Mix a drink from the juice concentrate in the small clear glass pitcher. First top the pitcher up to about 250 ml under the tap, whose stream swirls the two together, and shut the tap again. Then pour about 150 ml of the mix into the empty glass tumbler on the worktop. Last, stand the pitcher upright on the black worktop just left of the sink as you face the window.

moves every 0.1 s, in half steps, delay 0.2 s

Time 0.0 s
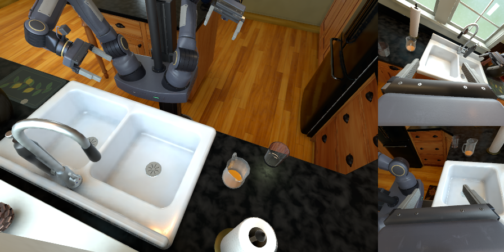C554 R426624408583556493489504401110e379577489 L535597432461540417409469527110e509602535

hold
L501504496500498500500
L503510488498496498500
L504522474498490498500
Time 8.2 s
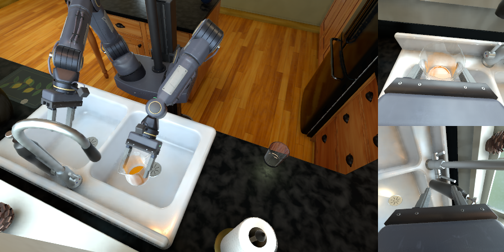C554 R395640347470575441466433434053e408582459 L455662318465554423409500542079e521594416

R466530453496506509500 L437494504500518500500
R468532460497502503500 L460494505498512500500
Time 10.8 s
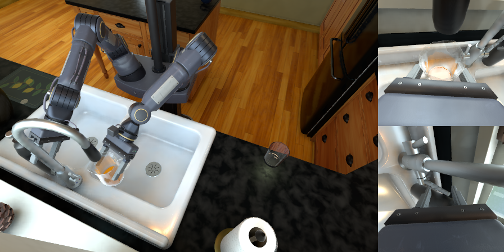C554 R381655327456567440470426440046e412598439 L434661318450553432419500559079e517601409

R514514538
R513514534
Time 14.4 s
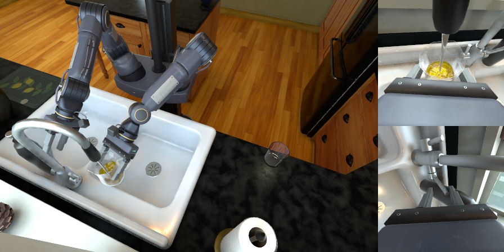C554 R385656336456566439470426440042e417592446 L434661318450553432419500559079e517601409

R489500477
R485492468
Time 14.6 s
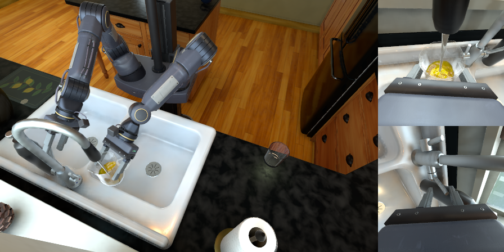C554 R385656336456566440470426440041e416592446 L434661318450553432419500559079e517601409

R484490472
R488488479
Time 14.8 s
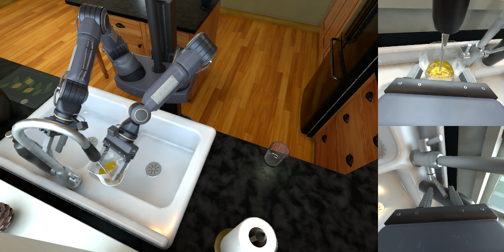C554 R384657333456567440470426439041e415594444 L434661318450553432419500559079e517601409

R485488474
R486490472
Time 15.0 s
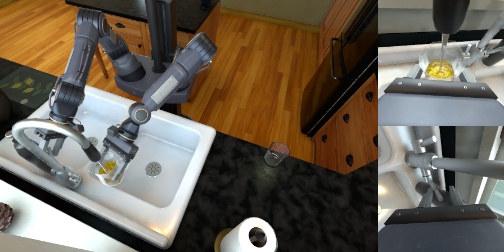C554 R383656330456568441470427439042e414596441 L434661318450553432419500559079e517601409

R487494476
R490496481
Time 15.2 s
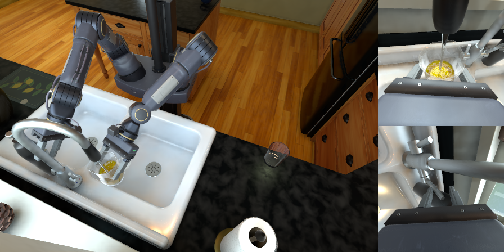C554 R382655328456568441470427439042e412598439 L434661318450553432419500559079e517601409

R492498488
R494498492
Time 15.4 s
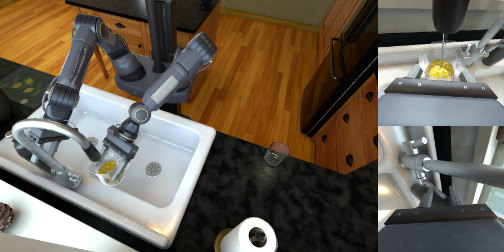C554 R381654326456568441470427438042e411599438 L434661318450553432419500559079e517601408

hold
hold
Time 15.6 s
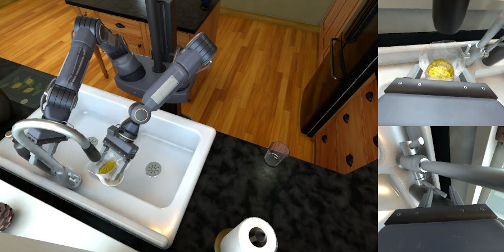C554 R381654325456568441470427438041e411600437 L434661318450553432419500559079e517601408

R502502511
R509506525
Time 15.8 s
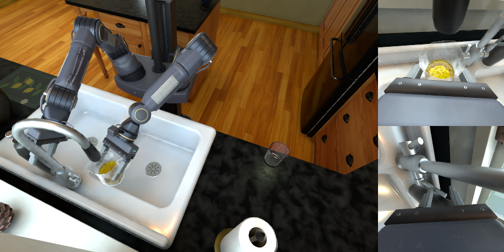C554 R381654324456568441470427438041e411601436 L434661318450553432419500559079e517601408

R512504536
R515504542
